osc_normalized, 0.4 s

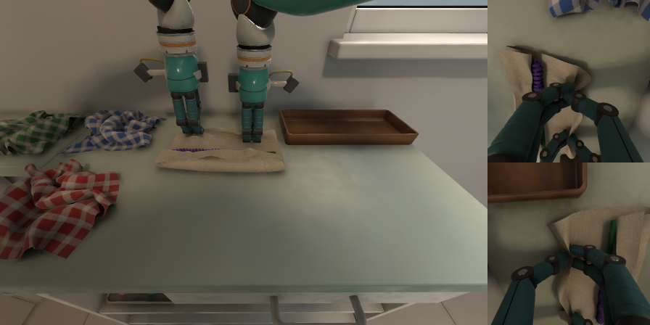R 548 -18 814, 1 0 -100, -100 1 -1, 0, tips 0 -7 140, 12 9 143, -12 9 143. L 541 106 835, 0 1 -100, 100 -1 0, 0, tips 0 -1 140, 12 1 143, -12 1 143. Base. Head 0 42. Camera 192 0 1050, 74 0 -67, 0 -100 0

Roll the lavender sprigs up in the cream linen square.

[0.000, 0.000, 0.000, 0.000, 0.000, 0.000, 0.63, 0.000, -0.065, 0.023, 0.000, 0.062, 0.022, 0.000, 0.061, 0.022, 0.000, 0.000, 0.000, 0.000, 0.000, 0.000, 1.00, 0.000, 0.000, 0.000, 0.000, 0.000, 0.000, 0.000, 0.000, 0.000, 0.000, 0.000, 0.000, 0.000, 0.000]
